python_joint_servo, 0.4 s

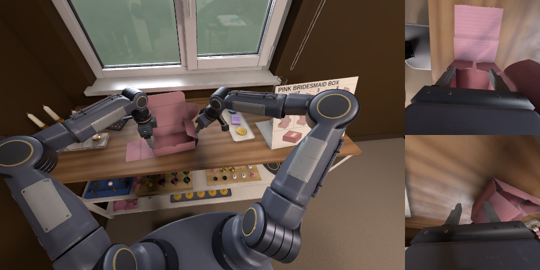R joints 31 39 55 99 -53 52 12, 530 -136 82, 28 26 -92, -52 85 8, 52. L joints 18 56 61 80 -63 88 -41, 529 108 76, -1 0 -100, 100 -1 -1, 80. Torso joints 374. Base. Head -14 50. Camera 46 -19 623, 62 -15 -77, -24 -97 0
right.servo_j([0.546, 0.689, 0.967, 1.720, -0.925, 0.909, 0.211])
right.gripper.move(0.052)
left.servo_j([0.307, 0.977, 1.066, 1.401, -1.093, 1.531, -0.713])
left.gripper.move(0.080)
torso.move(0.374)
base.move(0.000, 0.000, 0.000)
head.move(-0.243, 0.874)

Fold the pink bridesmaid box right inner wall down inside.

right.servo_j([0.462, 0.609, 0.870, 1.820, -0.957, 0.754, 0.610])
left.servo_j([0.317, 0.986, 1.057, 1.422, -1.109, 1.501, -0.701])
torso.move(0.373)
